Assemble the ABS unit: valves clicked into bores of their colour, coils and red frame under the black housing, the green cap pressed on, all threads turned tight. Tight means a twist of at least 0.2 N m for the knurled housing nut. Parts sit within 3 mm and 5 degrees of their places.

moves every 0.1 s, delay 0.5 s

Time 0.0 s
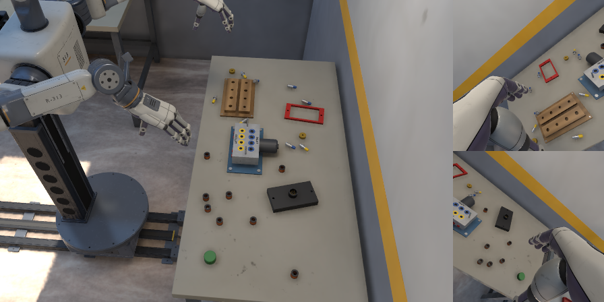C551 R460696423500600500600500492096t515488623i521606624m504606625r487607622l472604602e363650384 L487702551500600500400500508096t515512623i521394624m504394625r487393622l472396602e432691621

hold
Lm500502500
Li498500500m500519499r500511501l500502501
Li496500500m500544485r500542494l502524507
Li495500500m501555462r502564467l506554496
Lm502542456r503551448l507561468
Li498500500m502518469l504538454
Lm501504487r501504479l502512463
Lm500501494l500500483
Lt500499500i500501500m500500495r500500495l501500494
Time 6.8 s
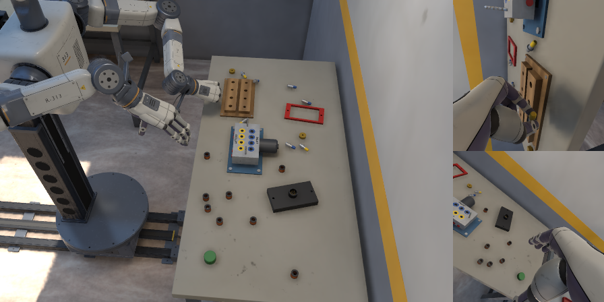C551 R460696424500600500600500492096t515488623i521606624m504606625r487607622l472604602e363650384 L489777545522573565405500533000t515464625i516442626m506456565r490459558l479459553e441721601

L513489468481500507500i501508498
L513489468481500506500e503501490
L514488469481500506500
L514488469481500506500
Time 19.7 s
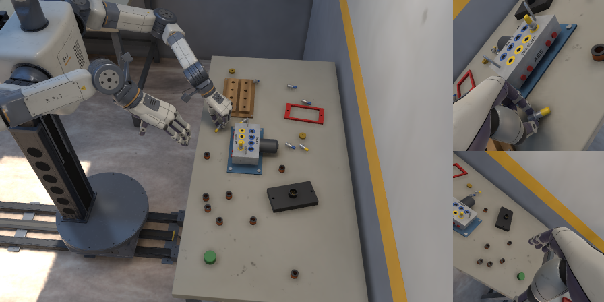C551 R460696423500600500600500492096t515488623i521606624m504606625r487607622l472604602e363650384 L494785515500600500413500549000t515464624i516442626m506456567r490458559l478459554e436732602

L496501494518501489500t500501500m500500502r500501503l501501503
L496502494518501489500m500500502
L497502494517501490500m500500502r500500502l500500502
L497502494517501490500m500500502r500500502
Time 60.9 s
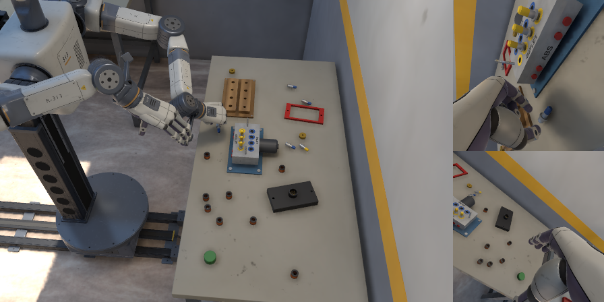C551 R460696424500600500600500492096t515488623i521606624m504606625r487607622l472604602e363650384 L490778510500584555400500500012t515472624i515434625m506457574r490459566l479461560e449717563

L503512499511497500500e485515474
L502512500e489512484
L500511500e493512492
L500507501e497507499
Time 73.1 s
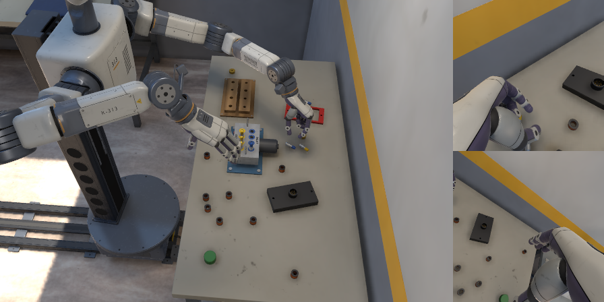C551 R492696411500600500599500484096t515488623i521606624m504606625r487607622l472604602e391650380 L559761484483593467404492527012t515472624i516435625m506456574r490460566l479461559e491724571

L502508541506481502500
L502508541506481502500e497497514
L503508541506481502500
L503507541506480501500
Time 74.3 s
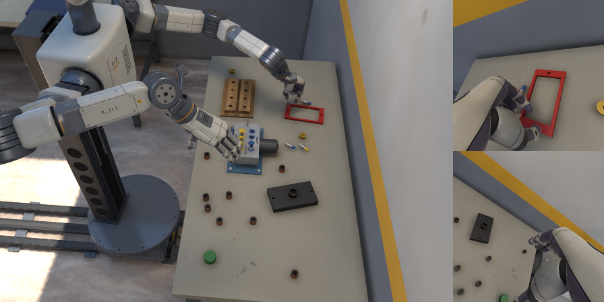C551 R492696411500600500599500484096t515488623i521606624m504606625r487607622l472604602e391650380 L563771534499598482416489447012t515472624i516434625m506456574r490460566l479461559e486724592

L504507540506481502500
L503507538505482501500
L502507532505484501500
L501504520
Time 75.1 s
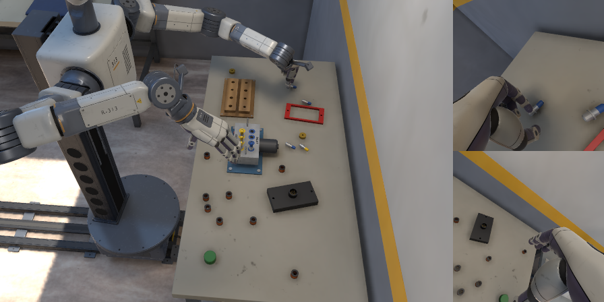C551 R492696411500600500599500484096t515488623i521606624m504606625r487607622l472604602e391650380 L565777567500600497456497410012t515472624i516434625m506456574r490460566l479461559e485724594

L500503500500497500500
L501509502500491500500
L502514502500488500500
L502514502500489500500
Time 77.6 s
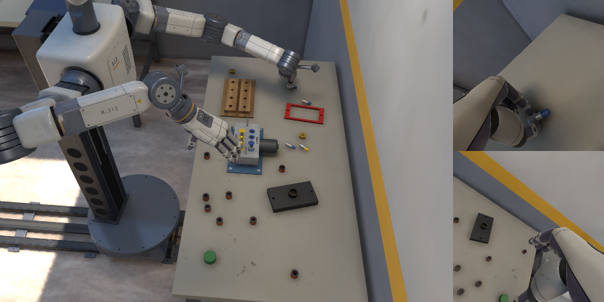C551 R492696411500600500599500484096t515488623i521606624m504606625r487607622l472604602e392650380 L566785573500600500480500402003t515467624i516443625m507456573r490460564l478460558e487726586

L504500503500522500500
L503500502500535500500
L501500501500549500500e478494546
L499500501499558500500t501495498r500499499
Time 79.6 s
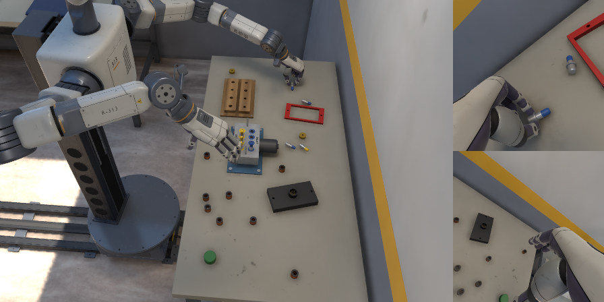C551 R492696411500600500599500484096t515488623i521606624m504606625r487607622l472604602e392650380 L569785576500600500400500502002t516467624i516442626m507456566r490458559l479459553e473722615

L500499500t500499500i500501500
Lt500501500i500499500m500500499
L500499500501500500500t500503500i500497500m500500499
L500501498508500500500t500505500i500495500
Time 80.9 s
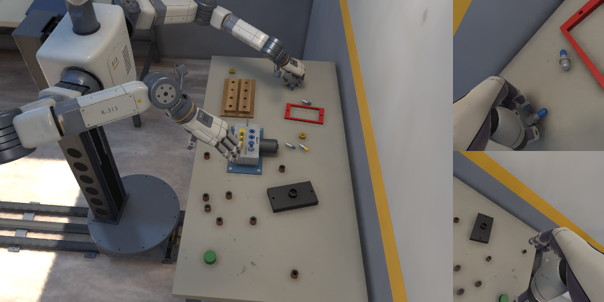C551 R492696411500600500599500484096t515488623i521606624m504606625r487607622l472604602e392650380 L569785574500597523400500502012t515472625i515434625m507456569r490460562l478460556e477722610

L500504493521500499500m500500502
L500504494520500499500l501501501
L500505494520500499500
L500505495519501500500
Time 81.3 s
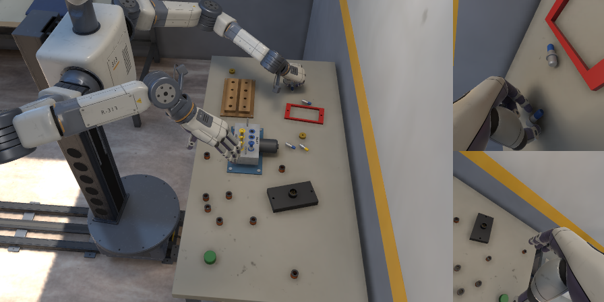C551 R492696411500600500599500484096t515488623i521606624m504606625r487607622l472604602e392650380 L569786573502587549400500503012t515472624i515434626m506456572r490460565l478460558e482723601

L500504497512501500500t501501500
L500502499505500500500i500501499r500499500
hold
hold
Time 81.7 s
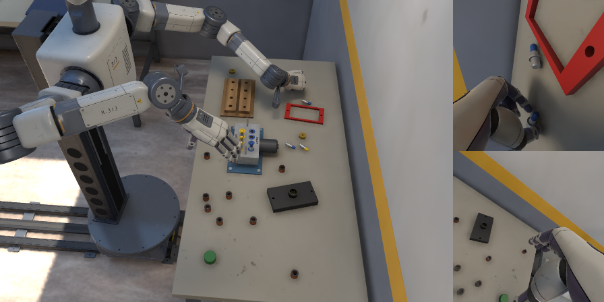C551 R492696411500600500599500484096t515488623i521606624m504606625r487607622l472604602e392650380 L570786571502570571400500503012t515472624i515434626m506456574r490460566l478461559e486724591

hold
L500501500501500500500t501496501i500503501
hold
Lt501495500i501504500
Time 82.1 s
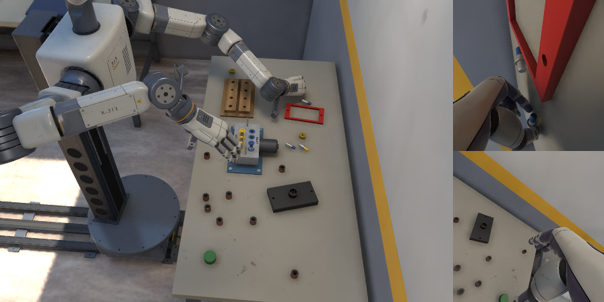C551 R492696411500600500599500484096t515488623i521606624m504606625r487607622l472604602e392650380 L570787570503556583400500503012t514472624i515434625m506456574r490460566l479461560e488726584

L501501501499500500500t501493500i501506500
Lt501493500i501506500
Li501506500
Lt500494499i501508499
Lt500498499i501507499
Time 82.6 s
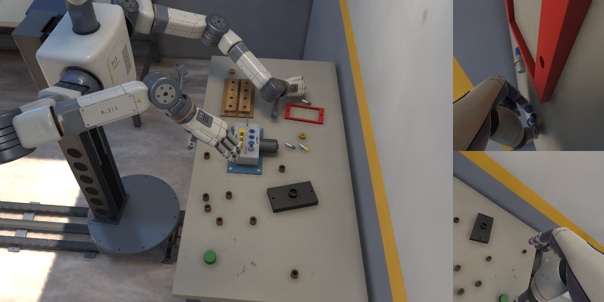C551 R491696411500600500599500484096t515488623i521606624m504606625r487607622l472604602e392650380 L570786570503555583400500503010t514470625i515436626m506456574r490460566l479461560e488726583

Lt500494498i501507498m500501499
L499501501t501490497i502511496m500501497r500500498l500499498
L499497500499500501500t502486496i503514495r500500497l501500497
L498493498498501501500m500500497l501500497
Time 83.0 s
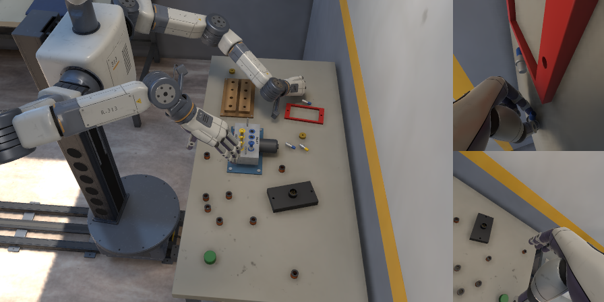C551 R491696411500600500599500484096t515488623i521606624m504606625r487607622l472604602e392650380 L570786570503556583400500503001t515464625i515439626m506456574r490460566l479461560e488726583

L495490490494502502500t502489496i502512496m500500497r500500497l501500497
L489488481490503504500t501493497i500508497m500500497r500500497
L484486472486504506500t501494498i500507498m500500497l500500498e500489514
L481486467483505507500m500500497r500499498l500499498e499489515
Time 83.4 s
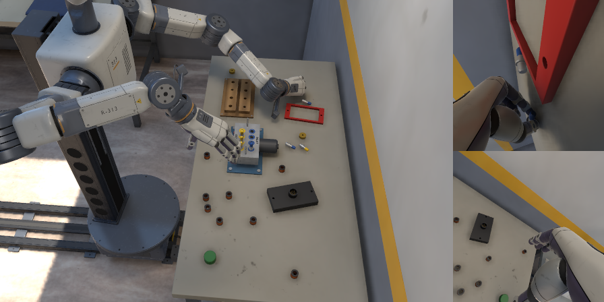C551 R492696411500600500599500484096t515488623i521606624m504606625r487607622l472604602e392650380 L570786570503556583400500503000t515463625i516441626m506457573r490460565l479461559e488726583

L480486465481505507500t501492498i501508498
L480486464481505507500t501490497i502509497m500499498r499499498l500499499
L481486465481505508500t501489497i502511497m500499498r499499498l500499499
L480486464481505508500t501491497i501509497m500499498l500499498
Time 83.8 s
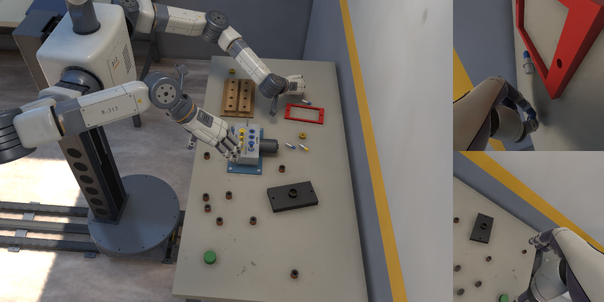C551 R492696411500600500599500484096t515488623i521606624m504606625r487607622l472604602e392650380 L568783566503562579400498506000t515463625i516442626m506457569r490460562l479461555e487724587

L481486465481505508500t501492498i501508498
L480487465481506507500t501493498i501507497e498498507
L481487465481506507500t501492498i501508497l500500501e498498506
L480487465481505508500t501491497i501509497
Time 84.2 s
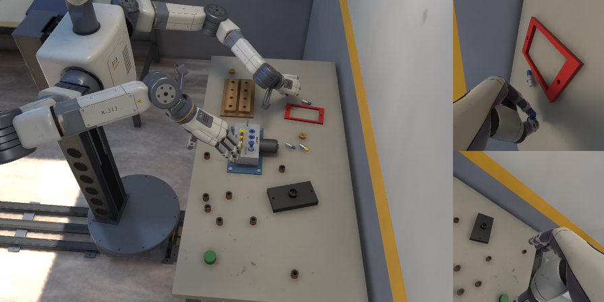C551 R492696411500600500599500484096t515488623i521606624m504606625r487607622l472604602e391650380 L560778552502579561401491514000t515463625i516442626m507456567r490459559l479460554e487721592

L481487465481505508500t501489497i501510497r500499499l501500500
L481488465481505508500t501491497i501509497l500500499
L481488465481506507500t501490497i502511497m500500499
L481488466481506507500t501491497i502510497
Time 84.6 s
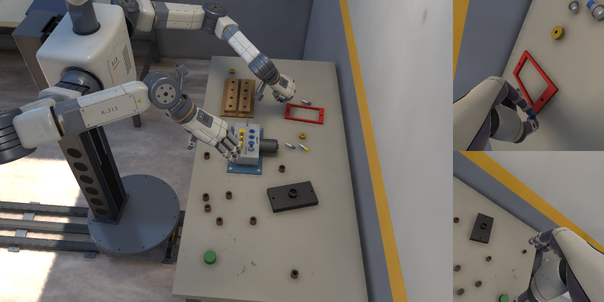C551 R492696411500600500599500484096t515488623i521606624m504606625r487607622l472604602e391650380 L552774537497592539404486525000t515463625i516442626m507455565r490458558l479459552e486721595

L481489466481506507500t501492498i501508498
L481489465481505508500t501491497i501509497e498508498
L481489464481505508500t501492497i501508497e498509497
L481489464480505508500t501493498m500500501r500500501l501500501e497511496
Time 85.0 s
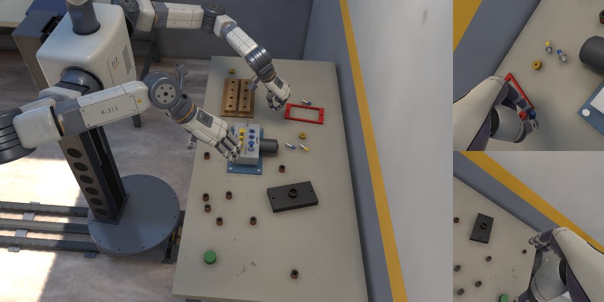C551 R492696411500600500599500484096t515488623i521606624m504606625r487607622l472604602e392650380 L544769522489598514408485536000t515462625i516441626m507455565r490458557l479459552e485722596

L481489465480506507500i501507498m500501502
L481490466481506507500r500501502
L483495469481505507500l500501501
L486502473481505508500
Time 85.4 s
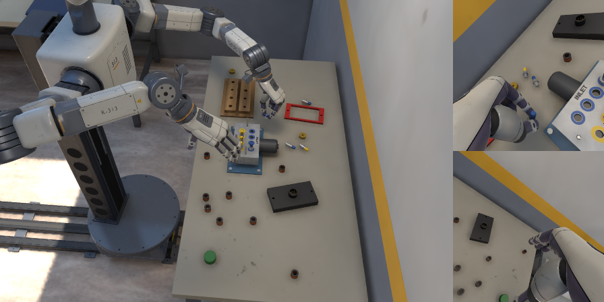C551 R492696411500600500599500484096t515488623i521606624m504606625r487607622l472604602e392650380 L536764507480597490413487547000t515463625i516441626m507455564r490458557l478459552e484725595

L491515484483505507500m500500501
L497524493485504506500
L500521499490502503500t501492498i502509498
Lt500493498i501508498
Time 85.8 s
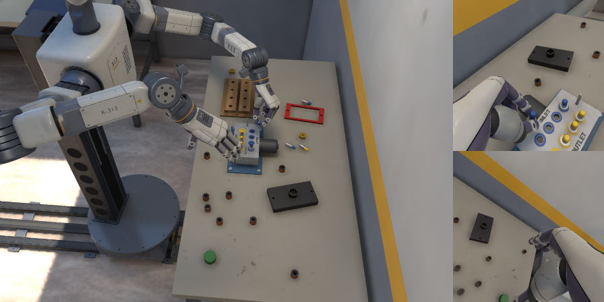C551 R492696411500600500599500484096t515488623i521606624m504606625r487607622l472604602e392650380 L528759492469589467418492556000t515463625i516441626m507456566r490458558l479459553e483730593

Lt501492498i501509497
Lt501493498i501507497
hold
L499501501500503499500
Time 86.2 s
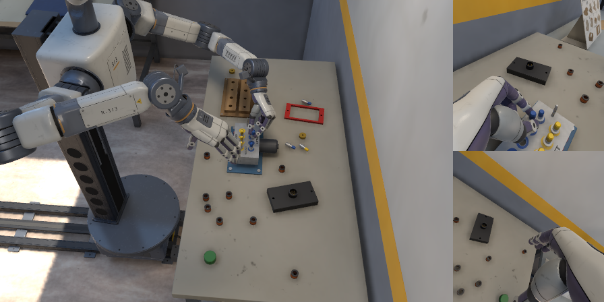C551 R492696411500600500599500484096t515488623i521606624m504606625r487607622l472604602e392650380 L524763484458576450422498563000t515463625i516441626m507456566r490459559l478460553e479739591

L497503502500508498500i501507498
L496505502500509498500
L497506501
L499507500
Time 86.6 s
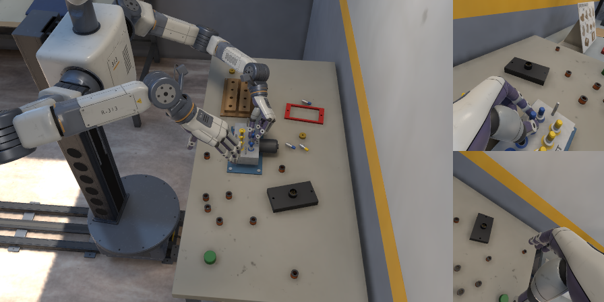C551 R492696411500600500599500484096t515488623i521606624m504606625r487607622l472604602e392650380 L524766484457574447423500563000t515463625i516442626m507456567r490459559l478460553e477742591

L501509501
L501511501
L499513499
L498512499501500500500t500491497i501509497
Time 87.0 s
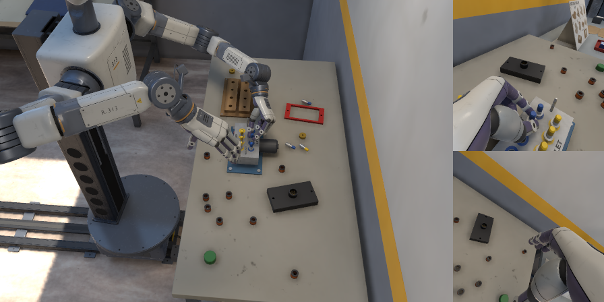C551 R492696411500600500599500484096t515488623i521606624m504606625r487607622l472604602e392650380 L523767484455574451428502569000t515463625i516441626m507456567r490459559l478460553e477742590

L500510501i501510497m500499498r500499499l501499499
L501508503t499489497i501511497r500499498
L500508502t499489496i502513496m500500497l500499498
L498506500t499488496m500500498r500499498
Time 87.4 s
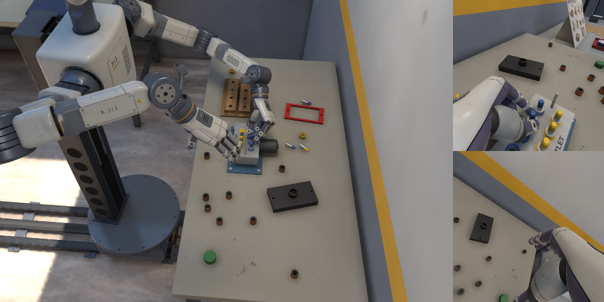C551 R491696411500600500599500484096t515488623i521606624m504606625r487607622l472604602e392650380 L523769485455574451429502570000t516463625i516441626m507456567r490459559l478460553e477743590

L498502500i502514495
L498501500
L499501500
hold
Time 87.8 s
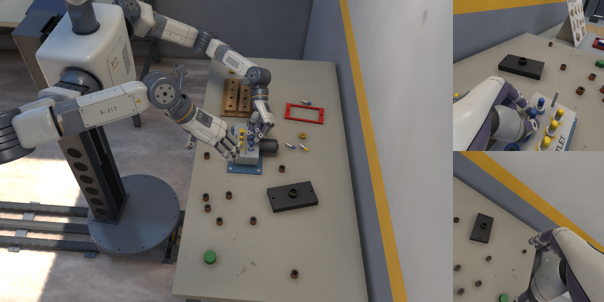C551 R491696411500600500599500484096t515488623i521606624m504606625r487607622l472604602e391650380 L523771484455574451429503570000t517462625i516441626m507455565r490458558l479459553e476744589

hold
Lt500494498i501507498
L499500500t501500500i500501500
L499494500t500502500i500498500
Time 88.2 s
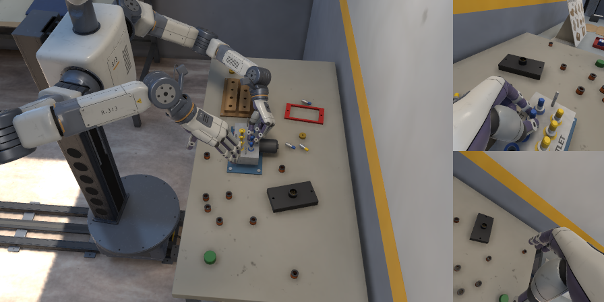C551 R492696411500600500599500484096t515488623i521606624m504606625r487607622l472604602e392650380 L523770484455575451428502570000t516462624i516441626m507455563r490457556l478459551e476743589

L499487500t500504500i500496500
L500481500501500499500t500506499i500495499m500500502r500501502l500501501
L501479500502499497500i500497499m500501505r500502504l500501504
L503479501505497494500t499503500i499500500m500501504l500501503e509482505
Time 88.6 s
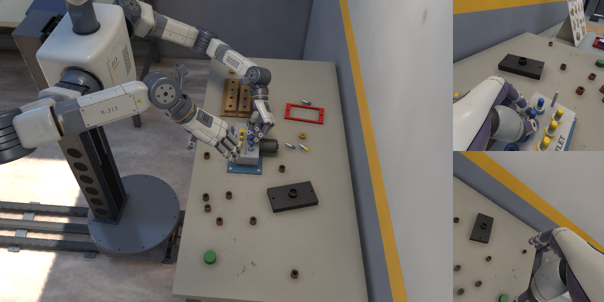C551 R492696411500600500599500484096t515488623i521606624m504606625r487607622l472604602e391650380 L523770484455575451429502570000t516462625i516441626m507455563r490457556l478459551e476743589

L508479502509496490500m500502505r500503504l501501505
L519490504512495487500i500502500m500502504r500502504l501501504
L529502505512494486500m500501504l501501504
L533510505512494487500r500500502
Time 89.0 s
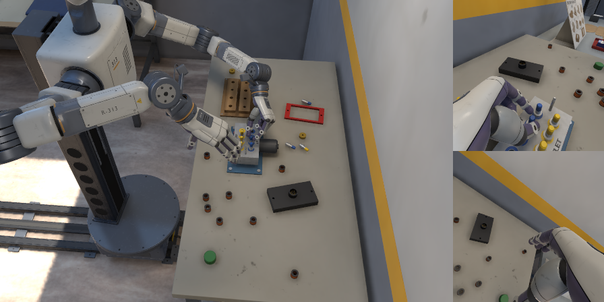C551 R492696411500600500599500484096t515488623i521606624m504606625r487607622l472604602e392650380 L522765484455576452428502570006t516467624i516437626m507455564r490458557l478459552e477742590

L529510505511492489500m499499502r500500502
L518507504511479499500l500500501e505500488
L507503502510463509500m500499502r500499501
L500499499509451515500r500499501
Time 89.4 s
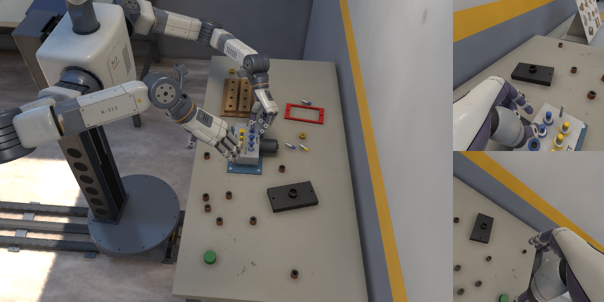C551 R491696411500600500599500484096t515488623i521606624m504606625r487607622l472604602e392650380 L528760486470587460425504566006t515469624i515437626m507458571r490461563l479461558e481734591

L500498499509446517500
L500499499510444518500
L500500499510443518500
L499500499511443519500e513476448
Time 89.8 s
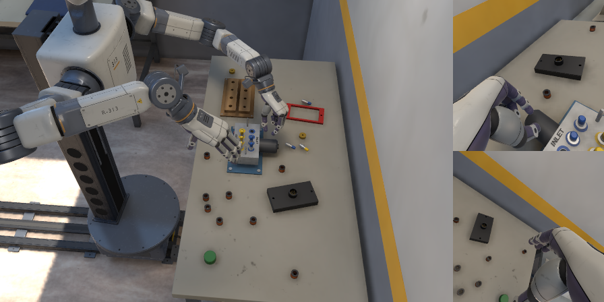C551 R492696411500600500599500484096t515488623i521606624m504606625r487607622l472604602e392650380 L538763488483594470413500550007t515469624i516438626m506457573r490461565l479461559e484732587

L499501499511445519500e514461454
L507501502511457509500e513457464
L518506504510475497500e507472474
L528509506511489489500e501487480
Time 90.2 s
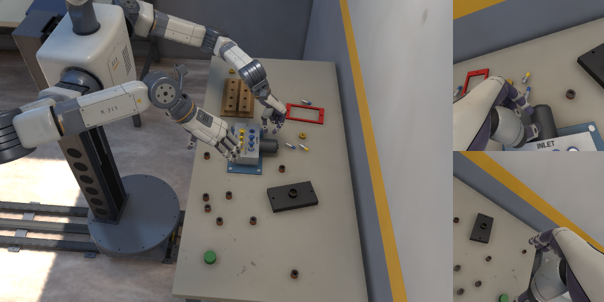C551 R492696411500600500599500484096t515488623i521606624m504606625r487607622l472604602e391650380 L539763488484594469406476478007t515469624i516438626m507457574r490460566l479461560e487732574

L531511506511493486500
L526515504512494485500
L518519502511494485500
L509517500508496490500
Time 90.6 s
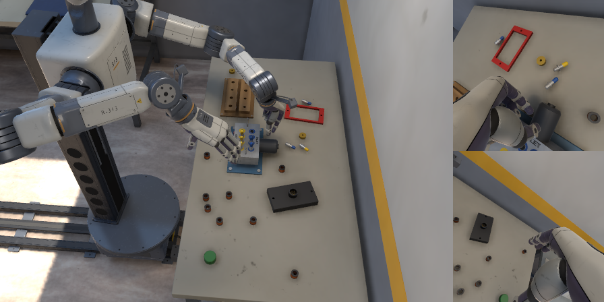C551 R492696411500600500599500484096t515488623i521606624m504606625r487607622l472604602e392650380 L540764488488595471445470422007t515469624i516438626m507457574r490460566l479461560e492720556

hold
L501502500501500498500
hold
L500500501500500500500
